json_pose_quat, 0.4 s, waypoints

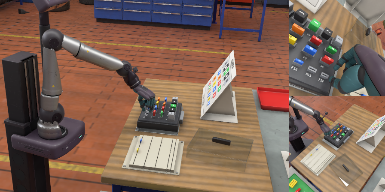R 439 252 93, 1 0 -100, 99 14 1, 6, tips 15 31 124, 16 62 125, 6 43 70, -10 41 63, -22 40 57. Base. Camera 1057 -1339 935, -34 85 -41, 92 38 3
{"arm": {"position": [0.439, 0.252, 0.093], "rotation": [0.004, 0.654, 0.757, 0.006], "gripper": 0.006, "thumb": [0.015, 0.031, 0.124], "index": [0.016, 0.062, 0.125], "middle": [0.006, 0.043, 0.070], "ring": [-0.010, 0.041, 0.063], "little": [-0.022, 0.040, 0.057]}, "base": [0.000, 0.000, 0.000]}

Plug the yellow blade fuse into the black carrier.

{"arm": {"position": [0.478, 0.091, 0.078], "rotation": [0.010, 0.642, 0.766, 0.010], "index": [0.016, 0.063, 0.125], "middle": [0.006, 0.042, 0.073], "ring": [-0.010, 0.041, 0.065], "little": [-0.022, 0.040, 0.059]}}
